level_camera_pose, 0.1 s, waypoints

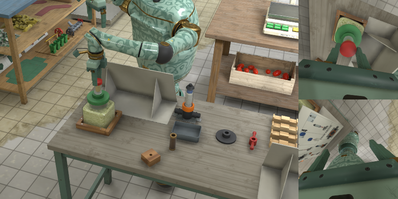R -237 836 1796, 0 100 0, -64 0 77, 110. L -206 967 1464, -1 100 0, 25 0 97, 43. Base. Camera 2009, 2 59 81, 100 -3 0
R441709699500600500436500577110 L448742616499600500525500597043 B500500500

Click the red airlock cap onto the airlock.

L448746616500600500525500597033 B500500499
